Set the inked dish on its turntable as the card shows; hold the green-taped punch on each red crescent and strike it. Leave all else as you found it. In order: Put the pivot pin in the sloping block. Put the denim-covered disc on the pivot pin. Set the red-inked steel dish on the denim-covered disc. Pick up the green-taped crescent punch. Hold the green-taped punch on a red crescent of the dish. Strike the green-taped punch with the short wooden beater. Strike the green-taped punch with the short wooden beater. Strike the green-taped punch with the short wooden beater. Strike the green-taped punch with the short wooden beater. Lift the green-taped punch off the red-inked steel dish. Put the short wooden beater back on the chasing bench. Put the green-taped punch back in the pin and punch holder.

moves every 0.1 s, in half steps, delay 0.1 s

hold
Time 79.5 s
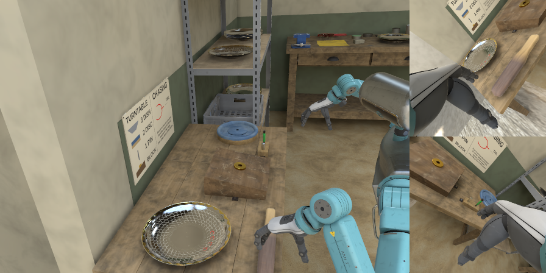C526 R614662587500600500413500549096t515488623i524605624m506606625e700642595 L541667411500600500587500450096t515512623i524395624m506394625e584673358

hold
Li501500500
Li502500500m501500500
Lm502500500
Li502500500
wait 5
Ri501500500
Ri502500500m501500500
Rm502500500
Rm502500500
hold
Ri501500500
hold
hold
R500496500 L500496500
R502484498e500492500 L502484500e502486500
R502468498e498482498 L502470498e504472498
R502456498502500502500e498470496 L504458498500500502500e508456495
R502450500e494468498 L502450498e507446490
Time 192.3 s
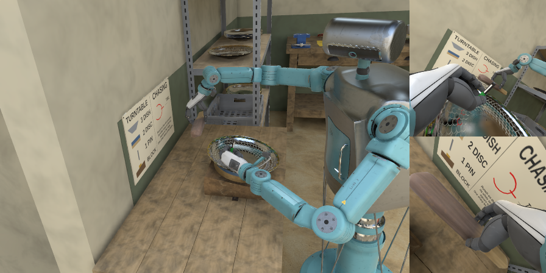C526 R481657606517598504402517509043t515518624i524576626m506576626e567611621 L515658535505514599595530491006t515466623i523445625m505446624e578662427

R482600527510516499500e484534473 Lt502478492i498511496
R491602515506508500500e488534477
R496596506e493536479
R500586500e495536482
R500570500500500500500
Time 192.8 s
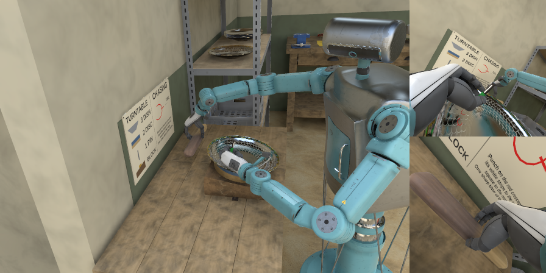C526 R477683612519598511404516523043t515518624i524576626m506576626e563620614 L515658535505514599595530491006t514466623i523445625m505446624e578662428

R500554500
R500538500
R500526498
R500512500
R500502498
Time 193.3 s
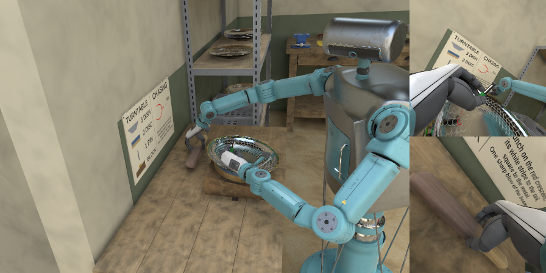C526 R477697613519598511404516523043t515518624i524576626m506576626e561627609 L515658535505514599595530491006t514467623i523445625m505446624e578662428

hold
R500500500
R500502500t502528493i498486497m500487497
Rt501510498i499495499m500495499
Rt500499500i500501500m500501500
Rt500499500i500502500
Rt500499500i500502500m500502500
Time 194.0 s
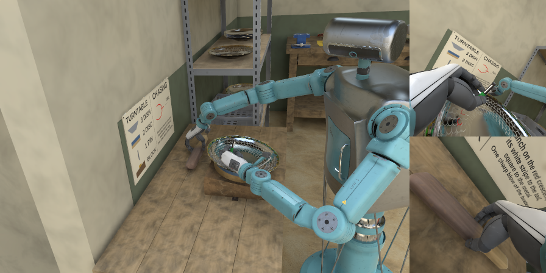C526 R477697612519598511404516523045t515516624i524576626m506576626e561627609 L516658535505514599595530491006t514467623i523445625m505446624e579662428

Ri500503500m500503500
Rt500496500i500505500m500506500
Rt500491500i500509500m500509500
Rt500491500i500506500m500506500
Rt500496500
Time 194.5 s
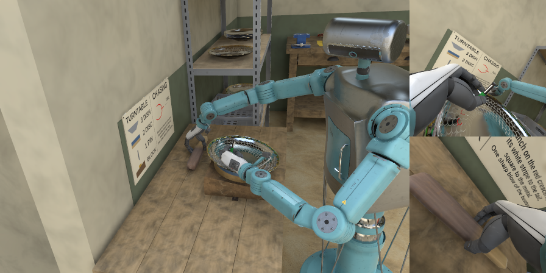C526 R477697612519598511404516523057t515511624i524582626m506583626e561627609 L516658535505514599595530491006t514467623i523445625m505446624e578662428

Rt500501500
hold
hold
R500500502494502504500
R502502504485502509500
R504504506475502512500
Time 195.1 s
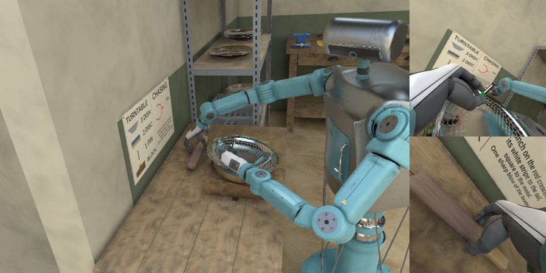C526 R477697612518598509404515523063t515508624i524585626m506586626e562627610 L515658535505514599595530491006t514467623i523445625m505446624e579662428

R504504506469502516500
R503504508467502516500
R503504508467502516500
R503506508467502516500
R503506508467502518500
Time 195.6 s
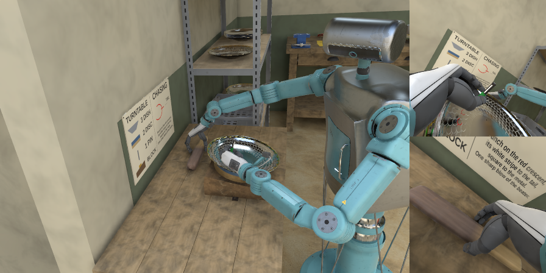C526 R477698613505598483403509521063t515508624i524585626m506586626e569630616 L515658535505514599595530491006t514467623i523445625m505446624e578662428

R503506508467502518500
R504506506469504516500
R502506504475502512500
R500504502483502509500 Lt502478491m500510495
hold
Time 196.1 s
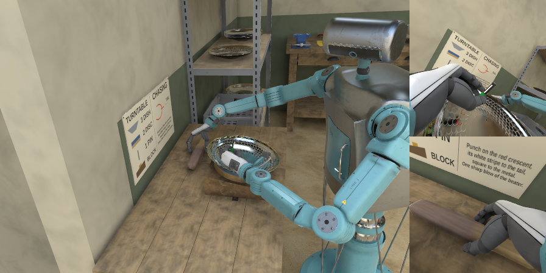C526 R478700614491589456402501522063t515508624i524585626m506586626e573637617 L516658535505514599595530491006t514467623i523445625m505446624e578662428

R502500500498500502500
Rm500499500
R500500502
hold
hold
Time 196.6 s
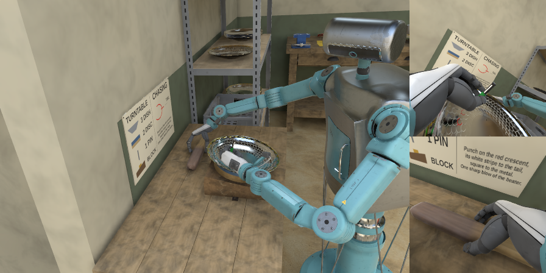C526 R478700614489588453403500523062t515508624i524585626m506585626e574638617 L515658535505514599595530491006t514466623i523445625m505445624e578662428

R502500498t500503500i500498500m500497500
R504500498498500500500t500505500i500495500m500495500
R506500498498498500500t500505500m500495500
R506500498t500505500i500495500m500494500
R504500498t500504500i500495500m500494500
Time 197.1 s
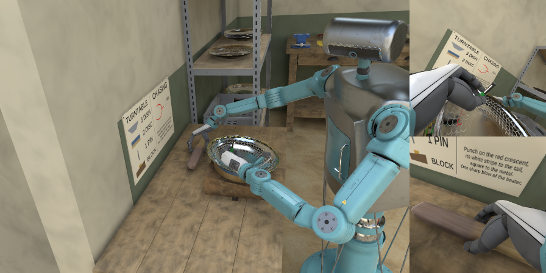C526 R478700614489587452402500522054t515512624i524581626m506581626e574638617 L515658535505514599595530491006t514466623i523445625m505445624e578662428

Rt500504500i500495500m500494500
Rt500504500i500495500m500499499
Rt500499500i500494500
Rt500506499i499497499m500495498
Rt501520496i498490498m500488497
Rt503534491i498485496m500483495
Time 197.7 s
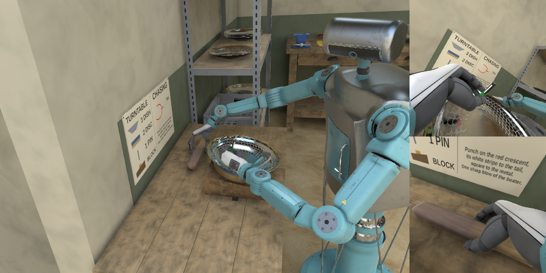C526 R479700613489587452402500522047t515514624i524575626m506576625e575638618 L515658535505514599595530491006t514466623i523445625m505445624e578662428

Rt503537489i498483496m500482495
Rt503537489i498481495m499481494
Ri498481496
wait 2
R500478500
R500452500
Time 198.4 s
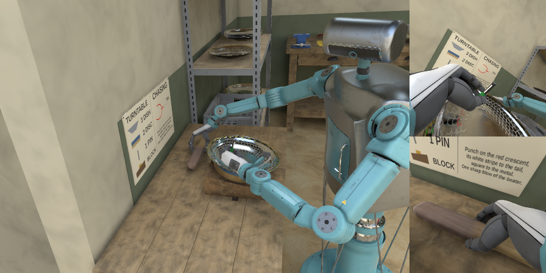C526 R479700613489587452402500522043t515516624i523574625m506574625e575638618 L515658535505514599595530491006t514466623i523445625m505445624e578662428

R500422502500500500500e515456537
R500402500
R500390498
R504392494498496500500
R509394485496490500500
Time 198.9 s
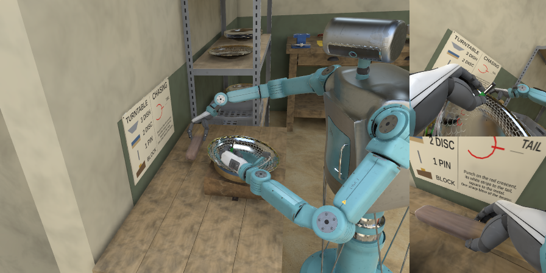C526 R479680613490587453402500522043t515516624i523574626m506574625e579628626 L515658535505514599595530491006t514466623i523445625m505445624e579662428

R514398473492484501500
R521406459490476503500
R528414450488468503500
R530420446488466503500
R530426442488464503500
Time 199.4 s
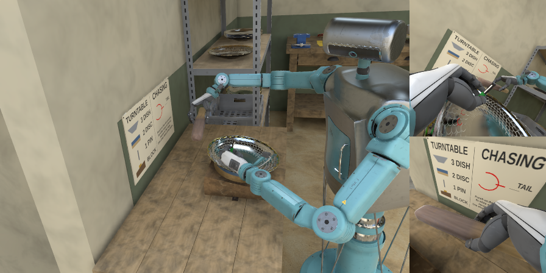C526 R484655605497584446400499504043t515516624i523574626m506574625e581620630 L515658535505514599595530491006t514466623i523445625m505445624e579662428

R530428442488464503500e490484497
R530428440486464503500e486484495
R532430442486466501500e482484493
R530428440486466501500
R530428442488466503500
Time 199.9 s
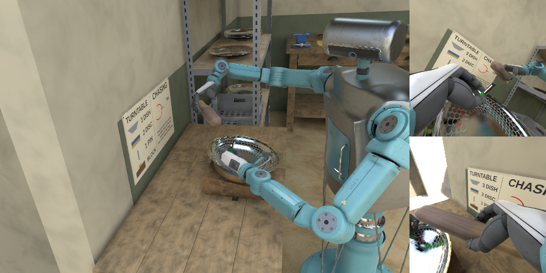C526 R492636589514578439404496473043t514516624i523574626m506574625e578616630 L515658535505514599595530491006t514466623i523445625m505445624e578662427

R530430442488464503500
R530428442486464503500
R528428440486466503500
R530430440488466503500
R530430440488466501500
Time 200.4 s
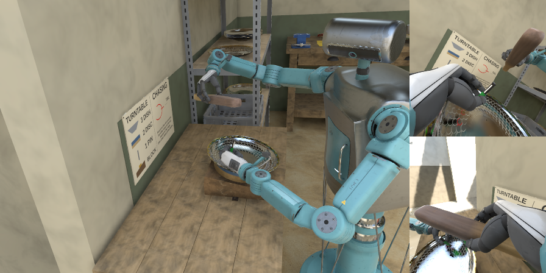C526 R501617574531572438417488445043t514516624i523574626m506574625e571613624 L515658535505514599595530491006t514466623i523445625m505445624e578662427

R530430440488466501500
R528432444488468503500
R521446455490474501500
R514462469492482501500
R507480484496490500500
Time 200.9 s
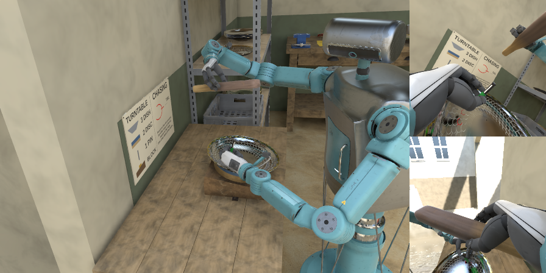C526 R509600559547567442437480425043t514516624i523574626m506574625e561609615 L515658535505514599595530491006t514466623i523445625m505445624e578662427

hold
hold
R500500500
L500502500
R500500498498500498500 L496512498500504502500
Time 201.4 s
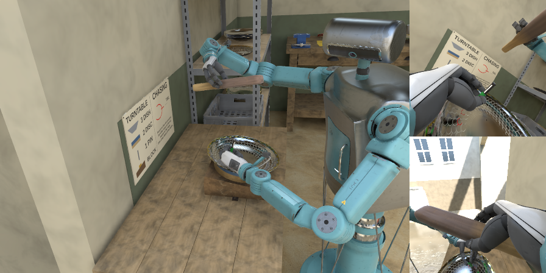C526 R510597557550566443440479423043t514516624i523574626m506574625e560608613 L515658535505514599595530491006t514466623i523445625m505445624e578662427

R500500496 L492522497500508502500
R500500496498498496500 L492526497
R500498496 L494520498
hold
L500506500500502500500
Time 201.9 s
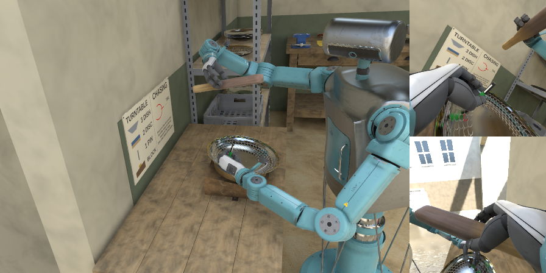C526 R510597556552564443441479422043t514516624i523574626m506574625e559608612 L514663534509514599594531487006t514466623i523445625m505445624e582666432

L498506500i498512495m500511494
hold
hold
L500504500
R496514498502500504500e504500504
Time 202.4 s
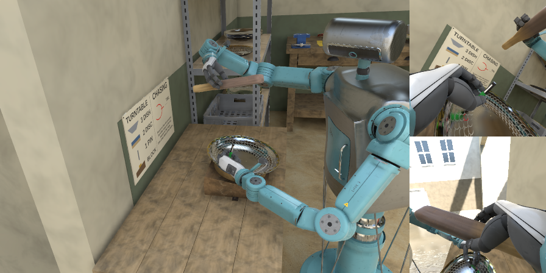C526 R510597556552564443441479422043t514516624i523574626m506574625e559608612 L514663534510514599594532487006t515466623i524445625m505445624e582666433

R473592486520500527500e507522509 Le496496496
R448684472540502555500e513554509 L498506500
R426764463559502576500e520586505
R428764463559502580500e522588502
R483570491516500523500e508522503
